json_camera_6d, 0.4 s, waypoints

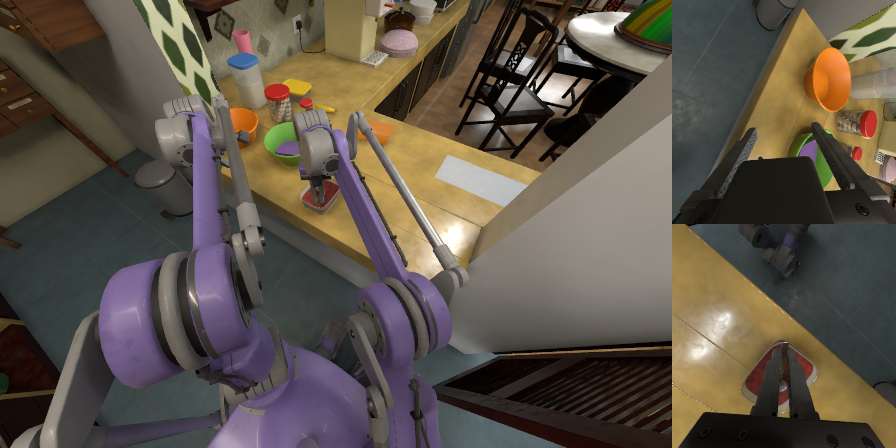R -53 -77 696, 1 57 82, -100 3 -2, 9. L -330 -225 688, -16 -4 99, 0 -100 -4, 80. Camera 639, 0 -52 -85
{"right": {"position": [-0.053, -0.077, 0.696], "rotation": [0.034, 0.819, -0.572, -0.999, 0.031, -0.015], "gripper": 0.009}, "left": {"position": [-0.330, -0.225, 0.688], "rotation": [-0.987, 0.009, -0.163, -0.002, -0.999, -0.042], "gripper": 0.080}}

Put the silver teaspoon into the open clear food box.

{"right": {"position": [-0.055, -0.071, 0.713], "rotation": [0.035, 0.731, -0.682, -0.999, 0.034, -0.015], "gripper": 0.000}, "left": {"position": [-0.330, -0.225, 0.688], "rotation": [-0.987, 0.009, -0.163, -0.002, -0.999, -0.042], "gripper": 0.080}}
